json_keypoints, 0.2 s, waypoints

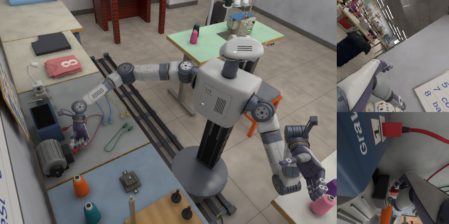R 705 -442 852, 80 59 -15, -20 3 -98, 9, tips 12 31 123, 15 67 126, 6 43 72, -10 41 64, -22 39 56. L 448 433 1268, 96 -23 13, -24 -97 1, 96, tips 15 12 123, 21 -106 124, 4 -106 125, -13 -107 122, -28 -104 102. Base. Camera 984 300 1851, -58 -39 -71, -62 78 8
{"right": {"points": [608.9, -512.6, 869.4, 707.5, -442.8, 866.1, 701.7, -442.0, 837.4], "thumb": [12.3, 30.9, 123.4], "index": [14.6, 67.1, 125.9], "middle": [6.1, 43.2, 72.1], "ring": [-9.7, 40.8, 63.6], "little": [-21.9, 39.5, 56.3]}, "left": {"points": [332.8, 461.2, 1251.7, 434.6, 376.8, 1268.0, 462.1, 489.5, 1267.1], "thumb": [15.0, 12.0, 123.1], "index": [21.1, -105.7, 124.2], "middle": [4.0, -106.2, 125.3], "ring": [-12.6, -106.9, 121.5], "little": [-28.2, -104.4, 102.2]}, "base": [0.0, 0.0, 0.000]}

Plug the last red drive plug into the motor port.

{"right": {"points": [590.4, -507.1, 857.9, 689.9, -438.3, 863.9, 686.3, -438.3, 830.7], "thumb": [18.6, 25.6, 125.2], "index": [15.2, 64.0, 125.3], "middle": [6.2, 43.2, 74.1], "ring": [-9.7, 40.5, 64.9], "little": [-20.9, 39.5, 57.9]}, "left": {"points": [332.4, 460.8, 1251.8, 434.2, 376.5, 1268.1, 461.7, 489.2, 1267.3]}}
